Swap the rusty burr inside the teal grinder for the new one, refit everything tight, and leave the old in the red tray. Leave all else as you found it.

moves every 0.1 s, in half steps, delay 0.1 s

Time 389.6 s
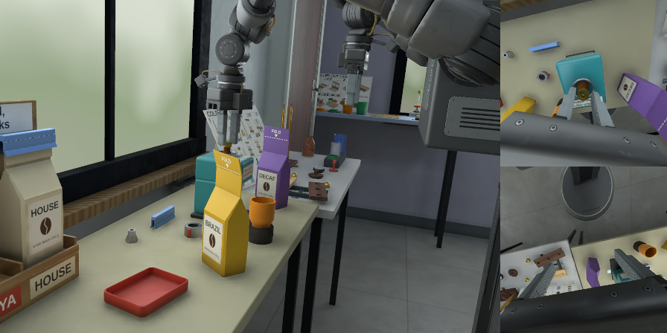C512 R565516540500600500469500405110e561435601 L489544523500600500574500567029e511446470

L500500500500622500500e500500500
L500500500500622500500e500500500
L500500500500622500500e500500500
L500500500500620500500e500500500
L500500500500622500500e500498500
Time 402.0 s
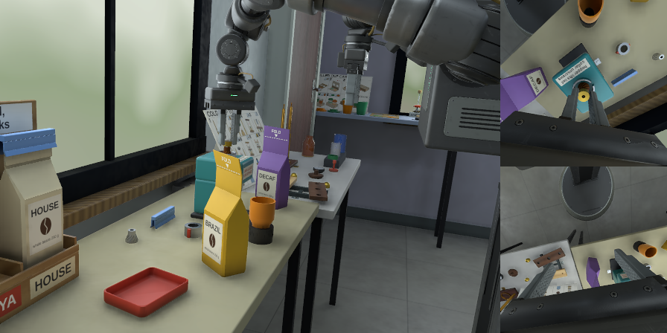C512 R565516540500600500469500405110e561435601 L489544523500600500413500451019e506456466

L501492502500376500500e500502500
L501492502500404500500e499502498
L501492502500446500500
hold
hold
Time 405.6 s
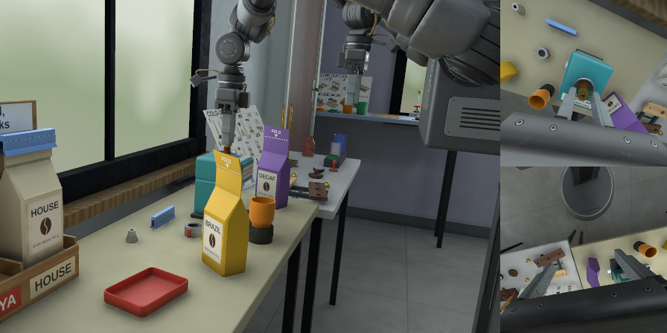C512 R565516540500600500469500405110e561435601 L489543523500600500529500596028e511445470

L502500499500622500500
L500500500500622500500e500500500
L500500500500622500500e497504497
L500500500500622500500
L498500501500622500500e500498500
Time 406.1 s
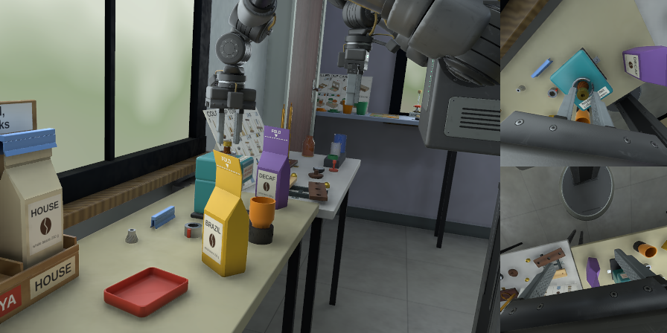C512 R565516540500600500469500405110e561435602 L489543523500600500597500523028e511446470

L500500500500622500500e497504499
L502500499499622498500e497506497
L500500500500622500500e500500500
L500500500500624500500e500500500
L500500500500622500500
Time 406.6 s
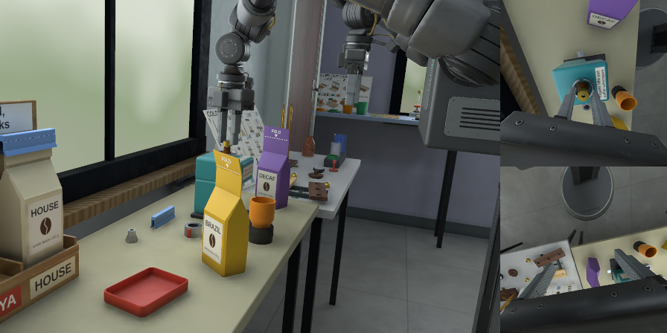C512 R565516540500600500469500405110e561435601 L489543523500600500576500435028e511446470

L500500500500610500500
L500500500500570500500
hold
L502500499500506500500
L500500500500500500471
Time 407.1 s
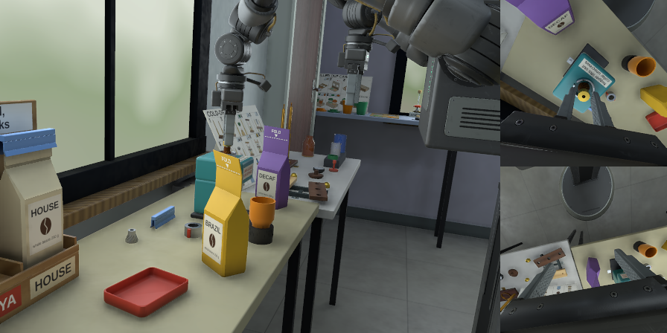C512 R565516540500600500469500405110e561435601 L489544523500600500513500401028e512443471

hold
hold
hold
L500500500500490500500
L500498500500450500500
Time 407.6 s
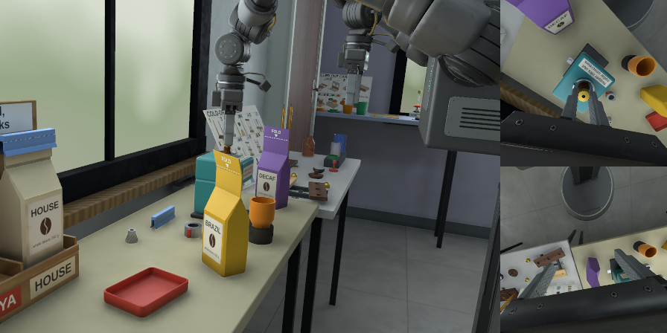C512 R565516540500600500469500405110e561435601 L489544523500600500514500401020e513443471

L500498500500408500500
L500498500500384500500
L500498500500378500500
L500498500500378500500
L502498499500378500500
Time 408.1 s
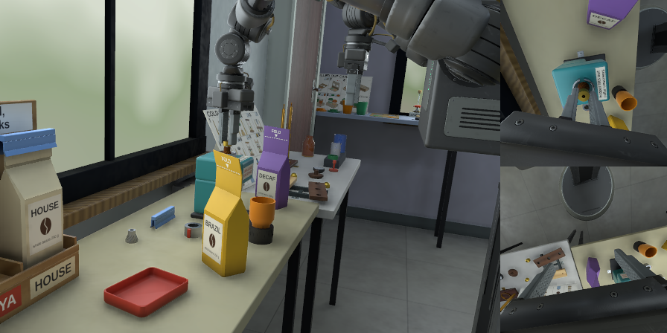C512 R565516540500600500469500405110e561435601 L489544523500600500582500443020e509448469

L502498499500378500500
L502498499500380500500
L502496499500380500500
L502496499500376500500e497508497
L502496499500378500500e500498500
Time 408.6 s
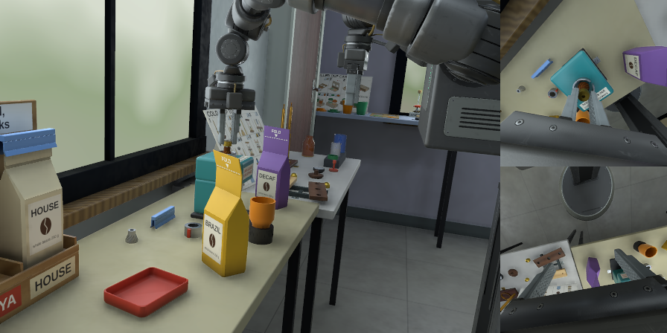C512 R565516540500600500469500405110e561435601 L489543523500600500591500542020e506455466

L502496499500376500500e502494499
L502496499500378500500e502496499
L503496501500378500500e501500502
L503496501500378500500e501498502
L503496501500378500500e499500498
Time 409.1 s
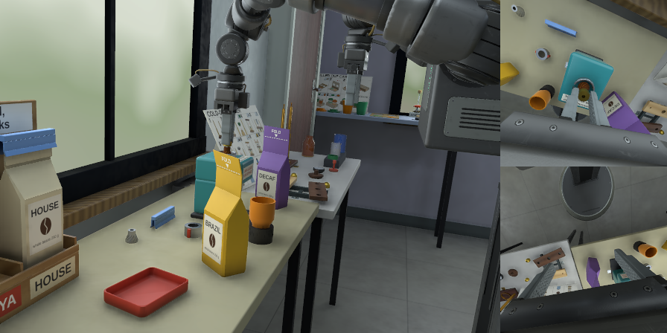C512 R565516540500600500469500405110e561435601 L489543523500600500509500600020e506455466

L503494501500378500500e502496499
L503494501500378500500e500500500
L503494501500378500500e501496497
L503494501500378500500e503494501
L503494501500378500500e503494501
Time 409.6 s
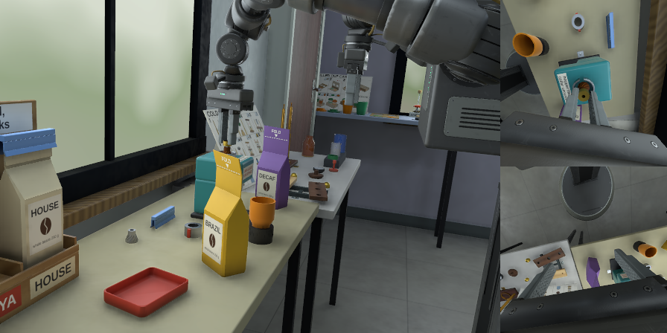C512 R565516540500600500469500405110e561435601 L489543523500600500418500558020e506455466

L503494501500378500500e503494501
L503494501500378500500e500498500
L503496501500378500500e500498500
L501500502500380500500e498506501
L500500500500378500500e499502498
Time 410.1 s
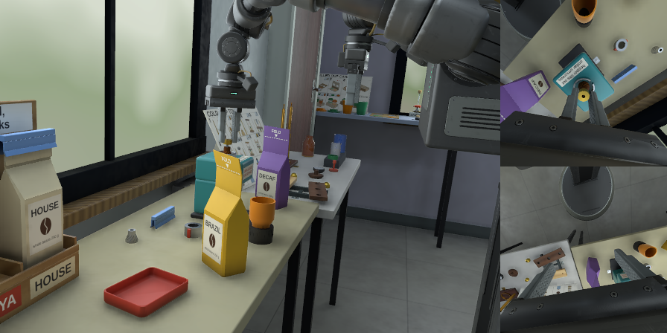C512 R565516540500600500469500405110e561435601 L489543523500600500409500458020e506454466

L500500500502378499500
L500498500502390499500
L502500499500430500500
L500500500500470500500
hold
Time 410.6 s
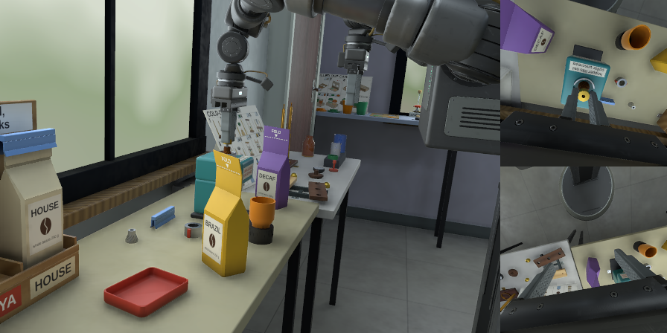C512 R565516540500600500469500405110e561435601 L489542523500600500469500405020e505458466

hold
L502498499
L502490499
L498484501e506484504
L485482505
L469488510
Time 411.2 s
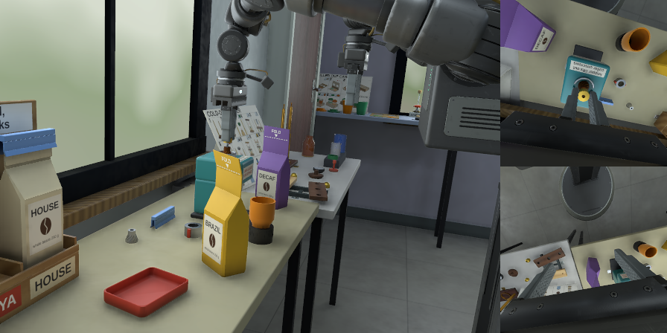C512 R565516540500600500469500405110e561435601 L489541523500600500470500404020e505457466

L457510513
L453532513
L468548508
L486548502
L500538500
